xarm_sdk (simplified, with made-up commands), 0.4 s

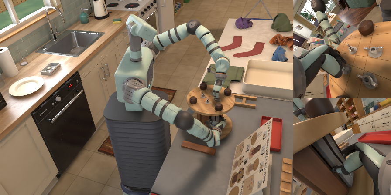R 471 -68 117, -39 88 -27, 91 41 1, 40, tips 15 12 104, 19 64 105, 4 65 105. L 470 -22 242, 0 0 -100, 18 98 0, 0, tips 18 -37 67, 14 -46 106, 5 -37 62. Base. Camera 415 -1307 1234, -21 77 -60, 98 19 -11
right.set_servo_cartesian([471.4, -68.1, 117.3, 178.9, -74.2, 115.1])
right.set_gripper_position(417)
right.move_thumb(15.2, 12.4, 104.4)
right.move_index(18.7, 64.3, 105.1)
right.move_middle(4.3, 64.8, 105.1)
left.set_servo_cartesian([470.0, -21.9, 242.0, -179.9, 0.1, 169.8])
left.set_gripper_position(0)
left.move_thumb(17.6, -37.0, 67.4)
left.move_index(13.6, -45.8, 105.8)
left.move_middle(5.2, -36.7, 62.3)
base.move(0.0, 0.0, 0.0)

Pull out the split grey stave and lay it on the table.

right.set_servo_cartesian([471.0, -68.3, 112.7, 180.4, -74.0, 113.7])
right.set_gripper_position(263)
right.move_thumb(14.2, 51.4, 90.4)
right.move_index(17.3, 39.1, 97.2)
right.move_middle(4.3, 51.1, 101.3)
left.set_servo_cartesian([490.8, -30.5, 239.3, -179.9, 0.1, 169.8])
left.move_thumb(17.3, -36.8, 67.8)
left.move_index(13.9, -41.8, 105.0)
left.move_middle(5.4, -37.0, 62.9)
base.move(0.0, -0.1, 0.0)
